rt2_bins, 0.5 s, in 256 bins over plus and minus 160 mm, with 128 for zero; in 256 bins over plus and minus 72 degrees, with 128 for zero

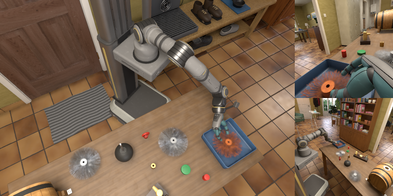R 640 -120 61, 78 -17 -60, -21 -98 1, 24, tips 13 14 105, 13 65 106, 6 37 54. Base. Camera 517 -578 956, -30 38 -87, 79 61 0

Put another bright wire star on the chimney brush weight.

0 45 93 145 129 129 110 166 128 128 128 128 128 128 128 128 131 128 128 128
